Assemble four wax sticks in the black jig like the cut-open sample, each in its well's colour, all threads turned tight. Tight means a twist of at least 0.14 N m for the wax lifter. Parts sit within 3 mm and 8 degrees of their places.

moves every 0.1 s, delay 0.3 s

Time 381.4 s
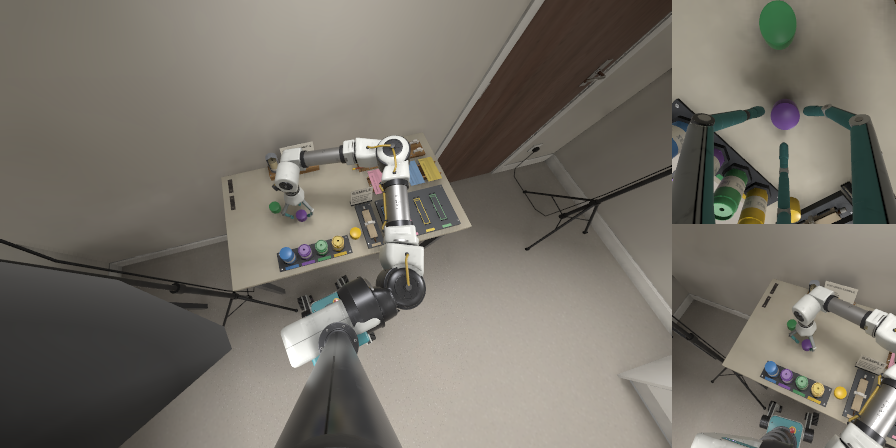C569 R463737352500600500579500561068t500460700i535520700m465520699e548640355

hold
hold
R500502498
R500506498
R499513498
R499517498
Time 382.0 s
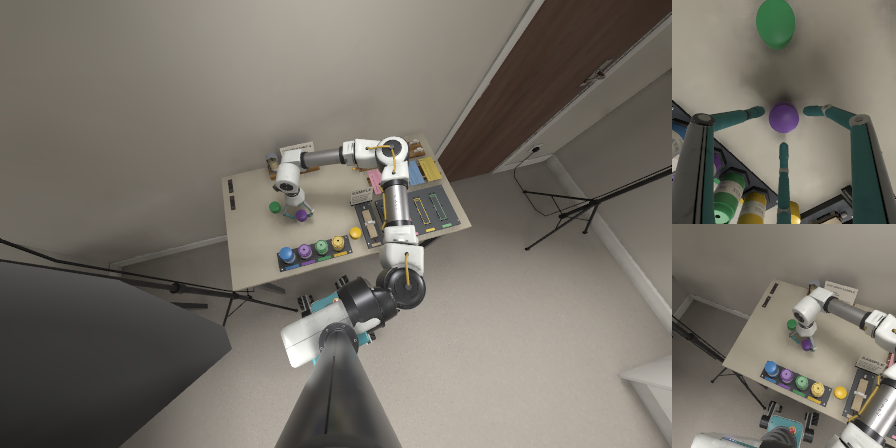C569 R463738352500600500579500561068t500460700i535520700m465520699e548641355

R499517499
R500513499
R500508499
R500505499
hold
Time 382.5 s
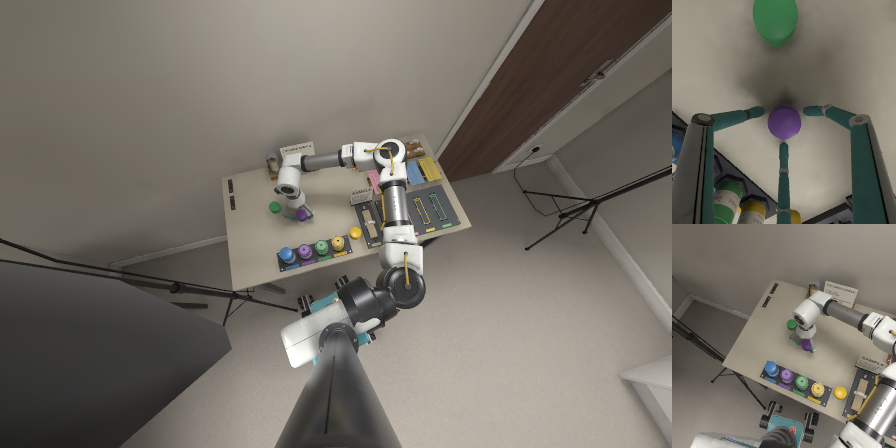C569 R463744352500600500579500561068t500460700i535520700m465520699e547644355

hold
hold
R499499498
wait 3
R500499499t500503500i497498500m502499500
Rt500505500i495497500m504498500
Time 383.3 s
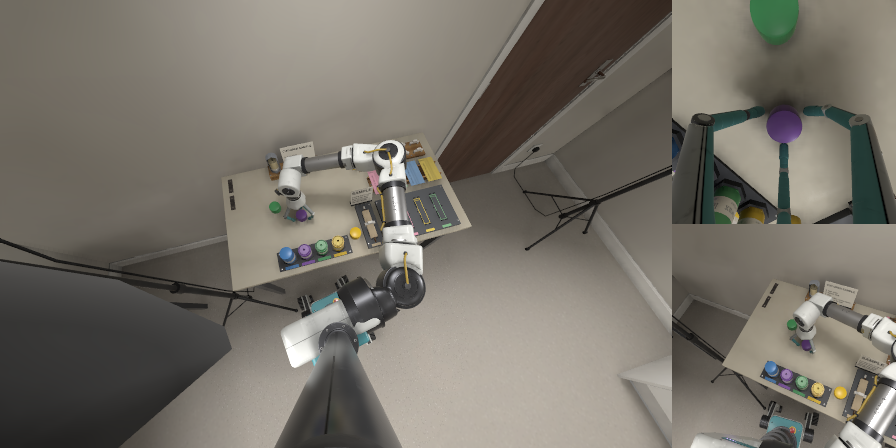C569 R463746352500600500579500561068t500460700i535520700m465520699e547645355

Rt500505500m504498500
Rt500505500i495497500m504498500
Rt500506500i495497500m504498500
Rt500506500i495497500m504498500
Rt500506500i495497500m504498500
Rt500501499i499499499m500499500
